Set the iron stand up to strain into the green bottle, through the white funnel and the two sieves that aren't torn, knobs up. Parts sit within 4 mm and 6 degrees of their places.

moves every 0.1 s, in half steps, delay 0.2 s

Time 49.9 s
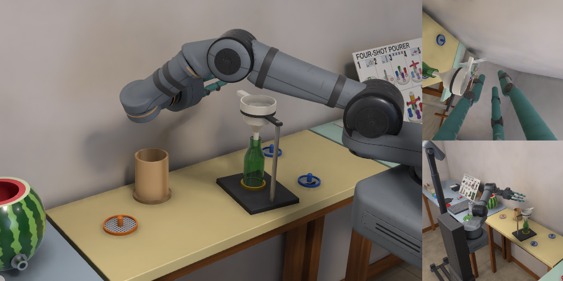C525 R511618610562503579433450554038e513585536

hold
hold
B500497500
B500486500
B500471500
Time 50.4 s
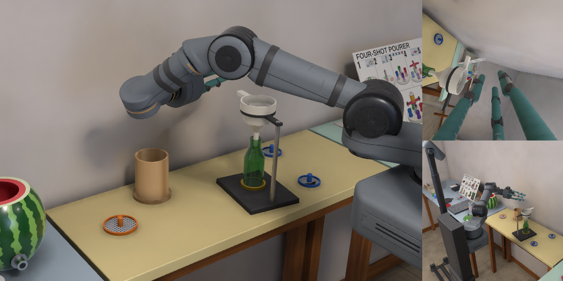C525 R511617610562502579433450554038e514585537

R506498506 B500460500
B500460500
B500470500
hold
hold
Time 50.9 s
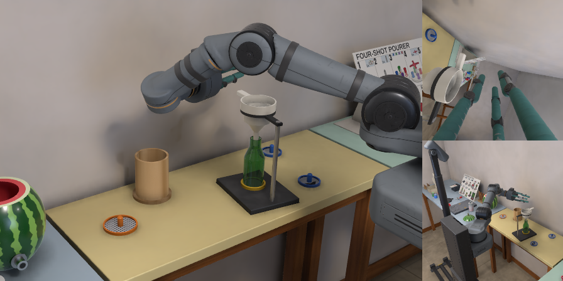C525 R525617621562502578433449554038e528585547

hold
hold
hold
hold
hold
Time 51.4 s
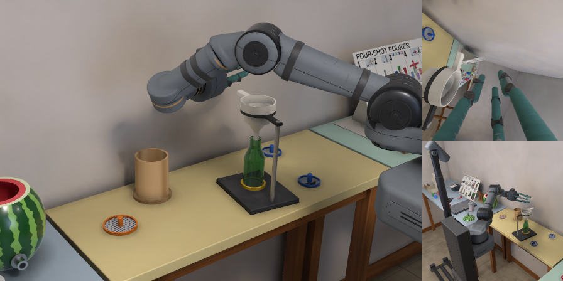C525 R525617621562502579433450554038e527585547

hold
hold
hold
R506502510496500504506
R511506520490498508500
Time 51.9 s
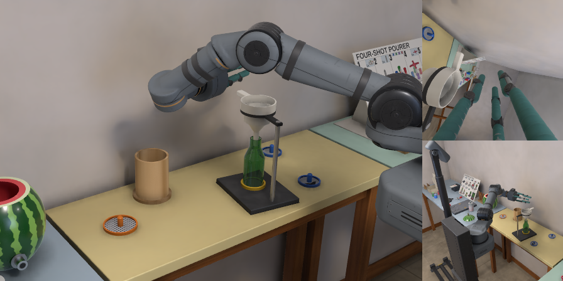C525 R525617621562502579433449554038e528585547

R519512533484498514500
R525516545479498521500
R532522553475498525500
R532526555473496525500
R530532553471496527500
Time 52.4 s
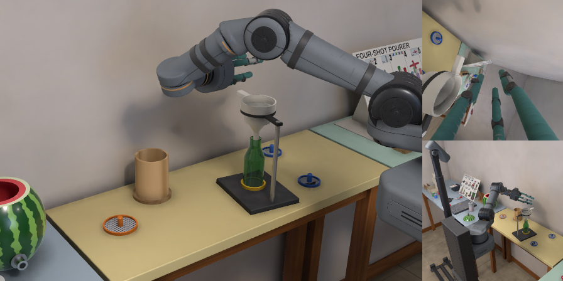C525 R530620629559519578438449560044e535575554

R528538551471496527500
R528542549471496527500
R527548547471496527500
R525552545471496527500
R525556545471496527500
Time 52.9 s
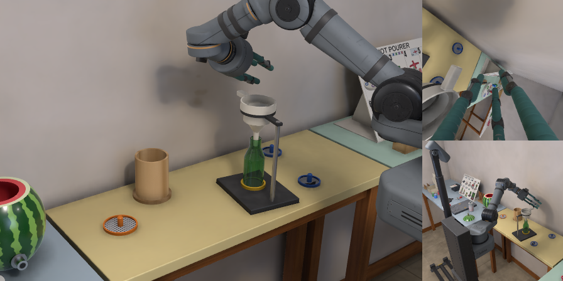C525 R537630643549552570448452571044e549564567

R523564543473496527500
R523568541473496527500
R523574537471496527500
R523576537471496527500
R523580537473496527500
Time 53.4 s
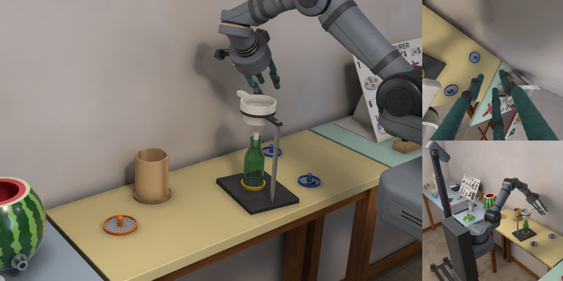C525 R545649655529580552458462582044e562563581

R523582535473494527500
R523582535471494527500
R523580535471496527500
R521576535473496525500
R519570529477496523500
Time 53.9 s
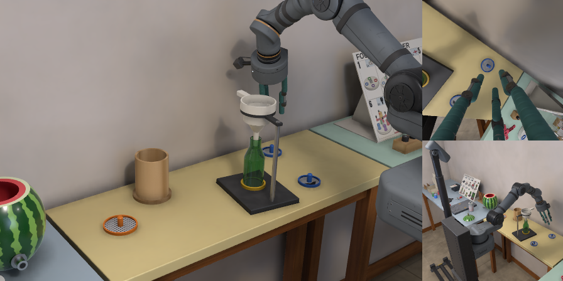C525 R550670665506595529463475589044e575573599

R515554520483496519500
R508536514488496512500
R504518506494498506500
R502508502
hold
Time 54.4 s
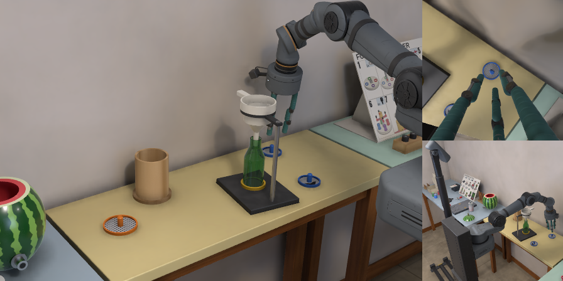C525 R553682670493599516464483592044e584587610

hold
hold
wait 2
R498518502498500500479
R496536504
R496554506
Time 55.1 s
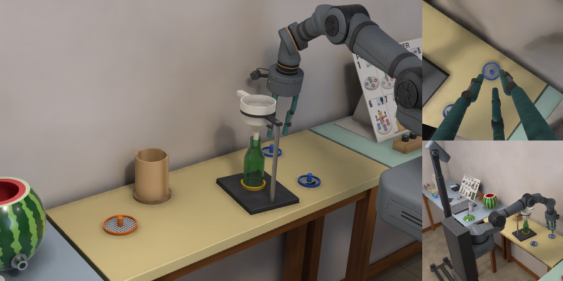C525 R553683670492598515464483592044e584589611

R494560508
R496552508
R498536506
R500518504
R500506502
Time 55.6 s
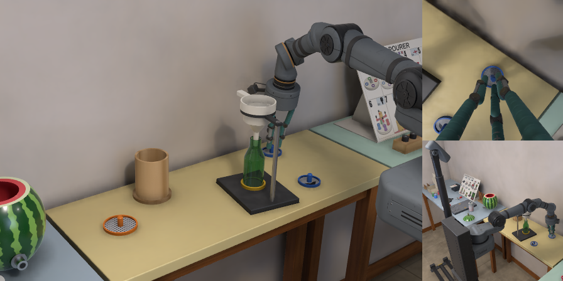C525 R552696672492599514464484592023e582602612

hold
R500500500500500500484
hold
hold
hold
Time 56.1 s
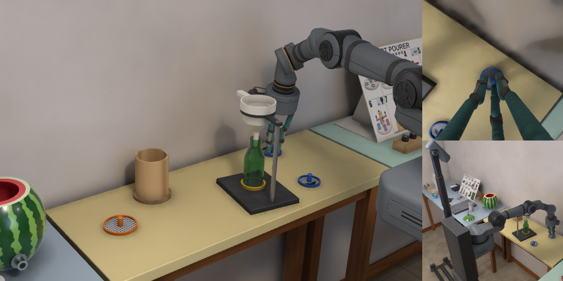C525 R552698672492599514464484592015e582603612

hold
hold
hold
hold
R500500502
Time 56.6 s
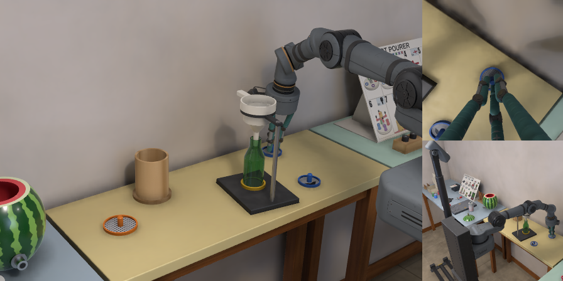C525 R552697672492599514464484592013e582603612

R498492502
R498478502
R500460500
R502450498
R502452498
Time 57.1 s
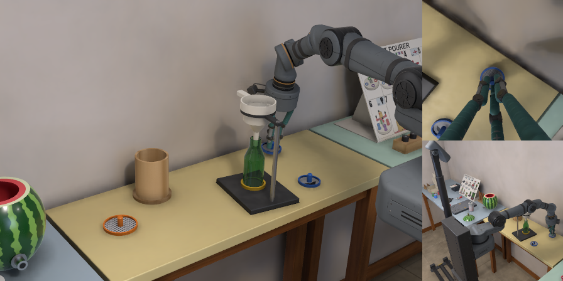C525 R552693672492599515464484592013e583599612

R500466500
R500484500
hold
hold
R498484492
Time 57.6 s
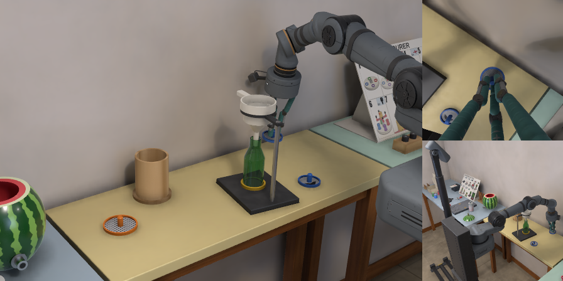C525 R552685672492599514464484592013e583593611

R495466482498500500500
R491442468498500498500
R489424458496500496500
R487410452494500496500
R486406448
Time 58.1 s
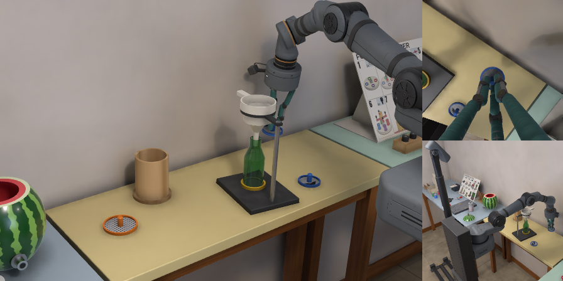C525 R551674666493599514464485592013e582581607

R486404444494500496500
R486404442494500496500
R484406440494500496500
R482410437494500496500
R480416431492500496500
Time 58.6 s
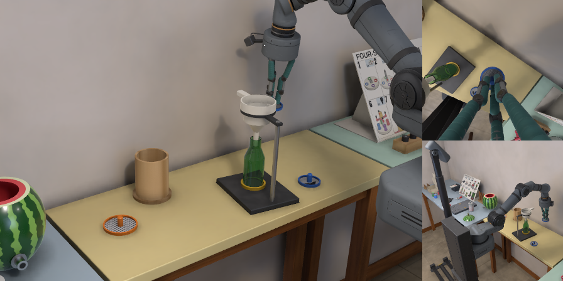C525 R547648652495599510463489592013e581563596

R478422425
R471436417494500496500
R467450407494500496500
R463470401e492468446
R463490403496498498500e494472448
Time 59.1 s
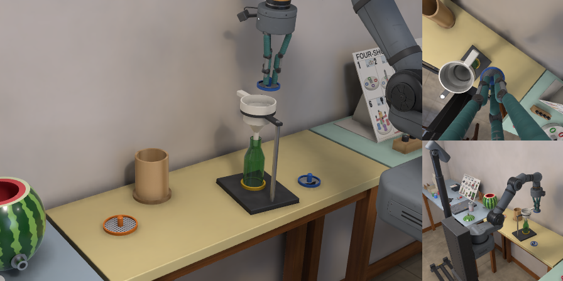C525 R539628629497600505463494593013e580551582

R474518425
R482540451496500500500
R491544476
R496534494
R500520500
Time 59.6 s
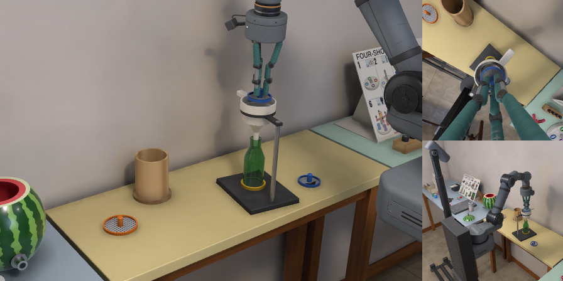C525 R534634614498600503463496593013e578547573

R500506500500500500500
hold
R500500500
hold
hold
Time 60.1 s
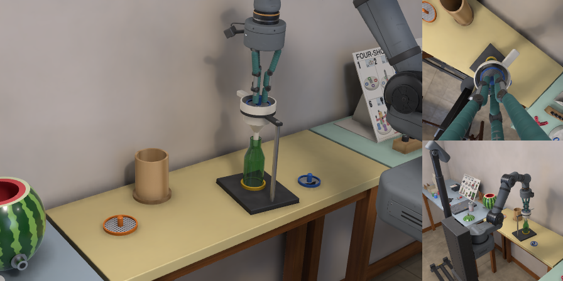C525 R534637614498600503463497593013e577547573

R500500500
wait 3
R498502500
R498506500498500498500
R500508498
R500510500
R500510500
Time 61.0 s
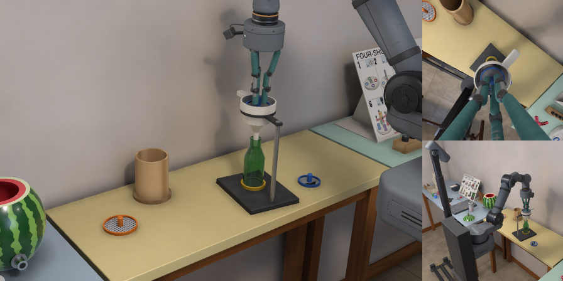C525 R534638614499600502463498593013e576548574

R500510500
R500510500
R500510500
R500510500
R500510500
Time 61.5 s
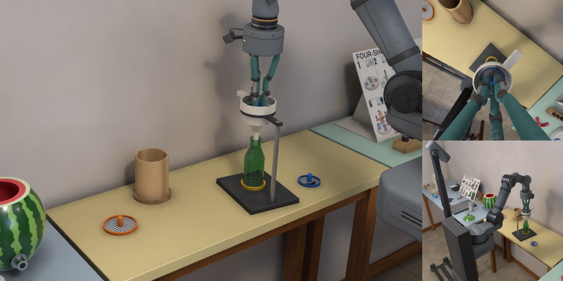C525 R534641614499600502463498593013e576549574

R500510500
R500510500
R500510500
R500510500
R500510500
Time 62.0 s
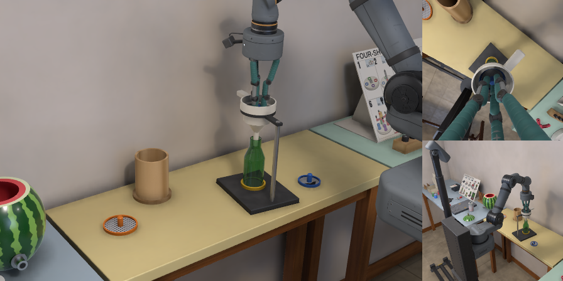C525 R534644614499600502463498593013e575549575

R500510500
R500510500
R500508500
hold
hold
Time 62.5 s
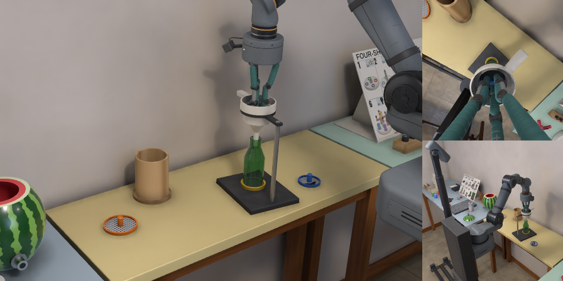C525 R534646614499600502463498593013e575550575

R500502500500500500511
hold
hold
hold
R500492500
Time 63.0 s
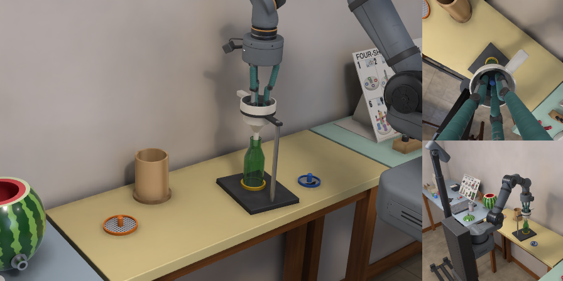C525 R534646614499600502463498593024e575550575

R500482498
R500468498
R500452498
R502442500
R502440498
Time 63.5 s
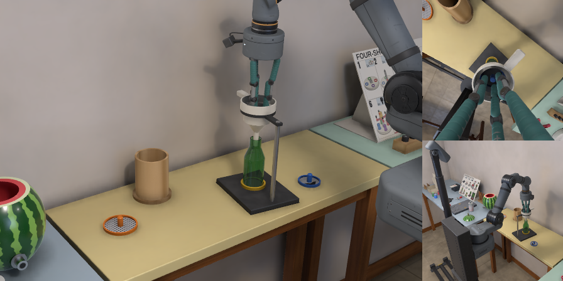C525 R534640614499600502463497593024e576548574

R502448498
R500462500
R500478500
R500492500
hold
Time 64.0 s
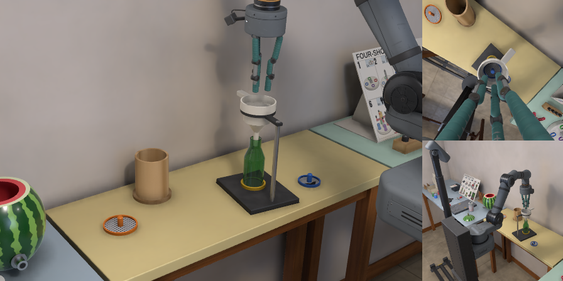C525 R534628613499600502463497593024e578546572

hold
B500504500
B500513500
B500527500
B500541500
B500552500
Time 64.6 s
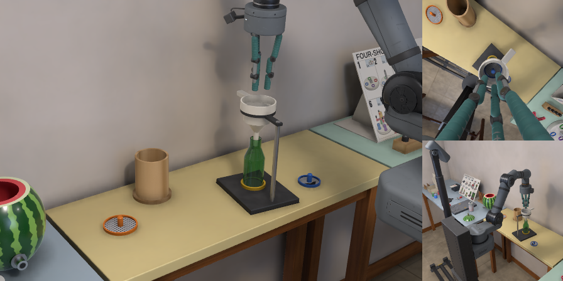C525 R531627611498600502463498593024e574546569

B500558501
B500561501
B500559500
B500553500
B500545500
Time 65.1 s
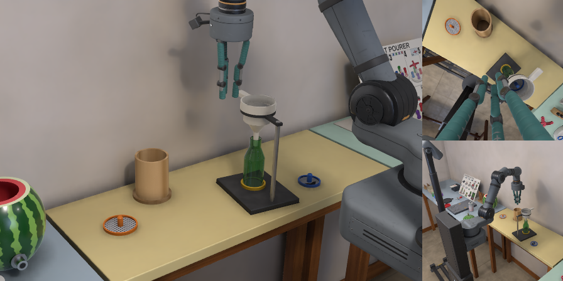C525 R508627593499600502463498593024e549546550

B500533500
B500519500
hold
hold
hold
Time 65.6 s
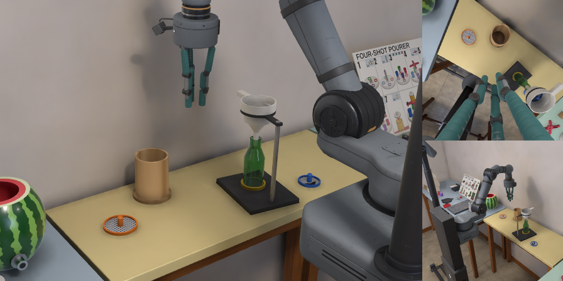C525 R492627581499600502463497593024e536546541

hold
hold
hold
hold
hold
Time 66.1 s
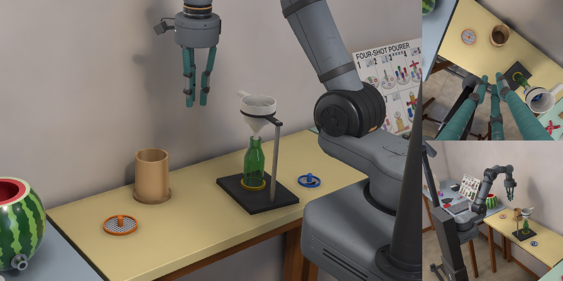C525 R493627582499600502463498593024e537546541

hold
hold
R490512496500496500520
R480528491500492500500
R463546483500488500500
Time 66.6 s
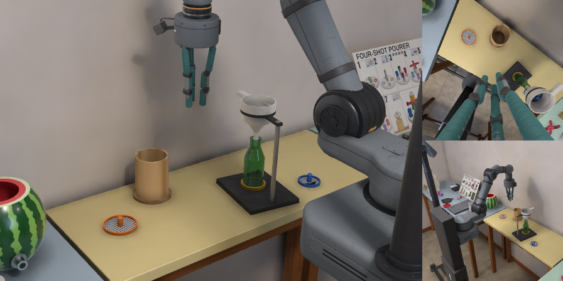C525 R492628582499600502462498592024e536547541

R449560480500484500500
R441572474498480498500
R439578474498480500500
R437580474500478500500
R437578474500478502500
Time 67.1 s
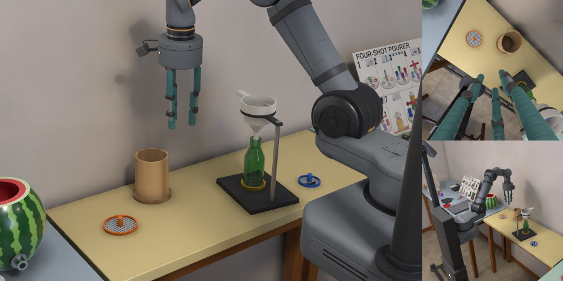C525 R481643577500600501450499586044e525554542

R435578472500478502500
R437580472500478500500
R435580472500478500500
R435578474500480502500
R441572476500480502500
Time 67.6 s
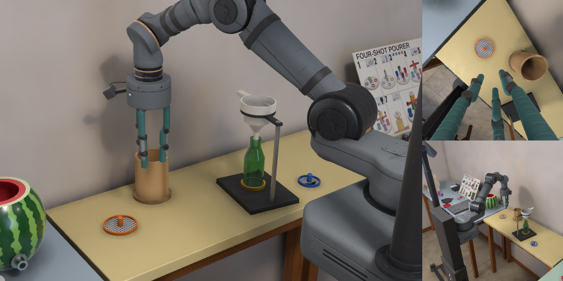C525 R465665569501600500433501574044e509569541

R447566480500482502500
R460550485500486502500
R472532491500492502500
R486514496500496502500
R496504500
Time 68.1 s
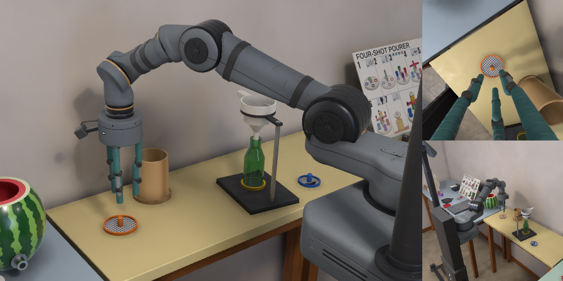C525 R451683563501600499422501563044e498586539

hold
hold
hold
hold
hold
